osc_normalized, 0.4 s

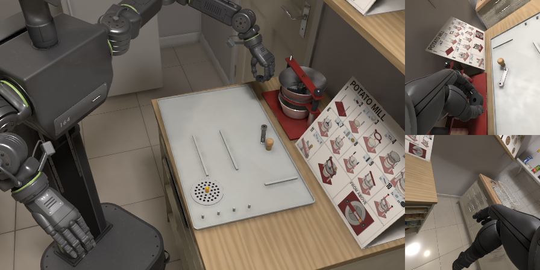R 401 -299 318, 0 0 -100, 100 0 0, 81, tips 13 -10 103, 18 89 104, 3 90 105, -11 90 102, -24 88 86. L 397 548 166, 0 1 -100, -99 17 0, 22, tips 13 -21 104, 17 -56 105, 3 -55 105, -11 -50 102, -23 -52 92. Base. Camera 848 -521 1012, -38 60 -70, 84 54 0

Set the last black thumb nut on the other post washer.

[0.000, 0.000, 0.000, 0.000, 0.000, 0.000, -1.00, 0.000, 0.000, 0.000, 0.000, 0.000, 0.000, 0.000, 0.000, 0.000, 0.000, 0.000, 0.000, 0.000, 0.000, 0.000, 0.036, 0.251, 0.210, -0.007, -0.006, 0.455, 0.81, 0.000, 0.000, 0.000, 0.000, 0.000, 0.000, 0.000, 0.000, 0.000, 0.000, 0.000, 0.000, 0.000, 0.000, 0.000, 0.000, 0.000, 0.000]
